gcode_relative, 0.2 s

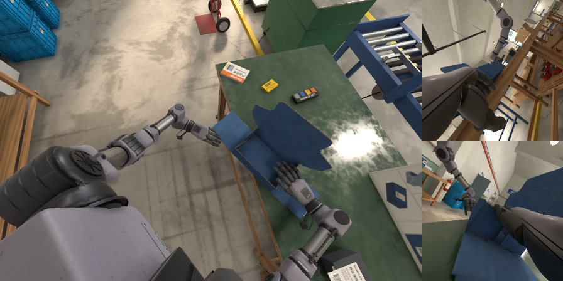R 492 -107 828, 3 59 -81, 20 79 58, 28, tips 49 106 74, 30 143 97, 5 153 102, -20 144 97, -44 122 83. L 422 258 778, 45 -61 -65, 0 73 -68, 60, tips 15 -9 124, 24 -84 125, 5 -84 125, -14 -84 122, -36 -84 109. Base. Camera 198 41 1597, 25 27 -93, 73 -68 0

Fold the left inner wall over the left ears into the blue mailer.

T1 G91 G1 X0.0 Y0.0 Z0.0 A0.0 B0.0 C0.0 S28.0
T2 G91 G1 X8.4 Y-1.7 Z26.3 A1.7 B0.5 C-5.0 S60.1
